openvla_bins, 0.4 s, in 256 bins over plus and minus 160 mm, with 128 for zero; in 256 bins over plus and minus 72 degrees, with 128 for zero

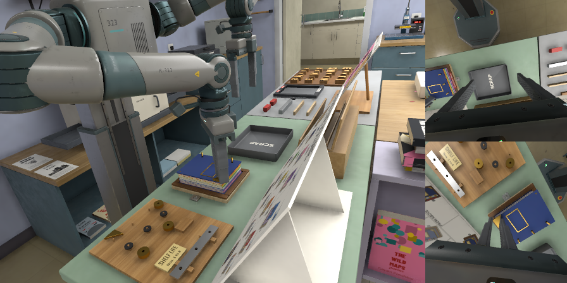R 24 84 673, 11 90 42, -26 -39 89, 20. L 111 -185 930, 11 90 43, 54 -42 73, 121. Camera 431, -11 -90 -42

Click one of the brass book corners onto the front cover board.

129 135 132 128 128 128 0 128 128 128 128 128 128 241
